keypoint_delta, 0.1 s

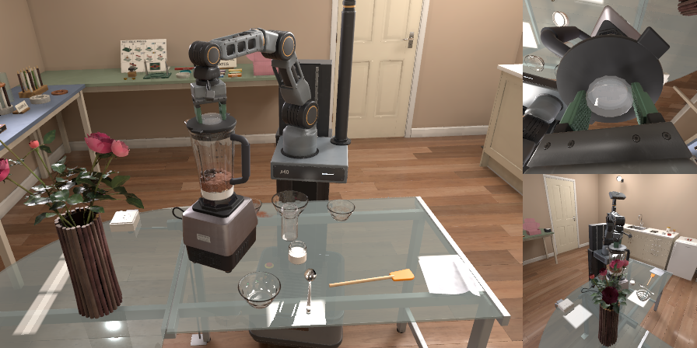R -167 408 1211, 0 100 1, -94 1 -34, 63. Base. Camera 927, -1 45 89, 100 3 0

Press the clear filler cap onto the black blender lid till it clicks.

R500499500491500497509500503 B500500500
